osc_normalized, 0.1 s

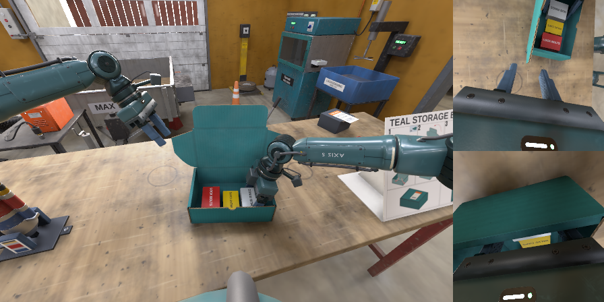R 468 -45 22, -3 30 -95, -100 -9 0, 86. L 534 219 202, 2 -47 -88, -100 -9 2, 44. Base. Head 4 38. Camera 115 6 486, 79 5 -61, 7 -100 0

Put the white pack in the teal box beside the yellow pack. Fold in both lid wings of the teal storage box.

[-0.003, -0.003, 0.153, 0.000, 0.000, 0.000, -0.57, 0.000, 0.000, 0.000, 0.000, 0.000, 0.000, 0.20, 0.000, 0.000, 0.000, 0.000, 0.000]
